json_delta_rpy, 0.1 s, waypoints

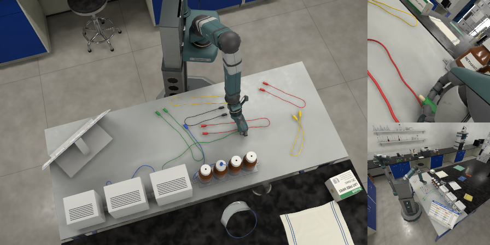R 304 -422 -1, 0 0 -100, 47 -88 0, 2, tips 18 34 105, 19 59 108, 7 43 65. Base. Camera 120 -1260 1943, -6 41 -91, 100 9 -3

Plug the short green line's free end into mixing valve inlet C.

{"arm": {"position": {"x": -0.1, "y": 0.0, "z": 8.5}, "rotation": {"roll": 0.1, "pitch": 0.3, "yaw": 0.5}, "grip": 0.00, "thumb": {"thumb_x": 1.9, "thumb_y": 19.0, "thumb_z": -10.8}, "index": {"index_x": 3.8, "index_y": -19.2, "index_z": -12.6}, "middle": {"middle_x": 0.0, "middle_y": 1.0, "middle_z": -0.7}}}
